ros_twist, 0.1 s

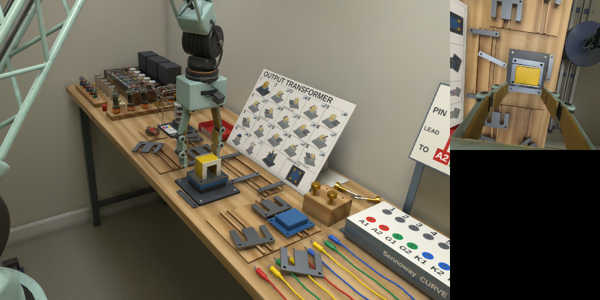R 652 390 90, 0 1 -100, -100 1 0, 95. Camera 104 -513 639, 52 73 -45, 83 -56 5

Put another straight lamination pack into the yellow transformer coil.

twist: {linear: {x: 0.000, y: -0.001, z: 0.000}, angular: {x: 0.00, y: 0.00, z: 0.00}}
gripper: {position: 0.090}
